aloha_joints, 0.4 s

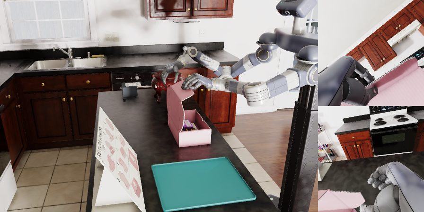R joints 43 59 -42 78 61 -68 38, 651 -221 241, 18 69 -70, 97 -25 0, 45, tips 15 16 124, 21 77 125, 4 76 126, -13 77 121, -27 80 109. L joints 15 79 -103 96 -21 -86 102, 608 -5 267, 87 1 -50, -50 0 -87, 0, tips 15 -39 123, 21 -51 126, 3 -51 124, -13 -51 122, -27 -51 109. Torso joints 675. Base. Camera 904 1427 750, -10 -92 -37, -99 12 -2
[0.258, 1.372, -1.795, 1.681, -0.369, -1.503, 1.778, 0.00, 0.015, -0.039, 0.123, 0.021, -0.051, 0.126, 0.003, -0.051, 0.124, -0.013, -0.051, 0.122, -0.027, -0.051, 0.109, 0.742, 1.021, -0.734, 1.354, 1.070, -1.182, 0.670, 0.47, 0.015, 0.016, 0.124, 0.021, 0.077, 0.125, 0.004, 0.076, 0.126, -0.013, 0.077, 0.121, -0.027, 0.080, 0.109, 0.675, 0.000, 0.000, 0.000]

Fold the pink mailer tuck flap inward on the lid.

[0.173, 1.224, -2.019, 1.419, -0.785, -1.650, 2.057, 0.00, 0.019, -0.069, 0.108, 0.019, -0.033, 0.117, 0.004, -0.043, 0.120, -0.012, -0.046, 0.120, -0.027, -0.051, 0.109, 0.741, 1.022, -0.734, 1.349, 1.070, -1.181, 0.667, 0.47, 0.015, 0.016, 0.124, 0.021, 0.077, 0.125, 0.004, 0.077, 0.125, -0.013, 0.078, 0.121, -0.027, 0.080, 0.109, 0.675, 0.000, 0.000, 0.000]
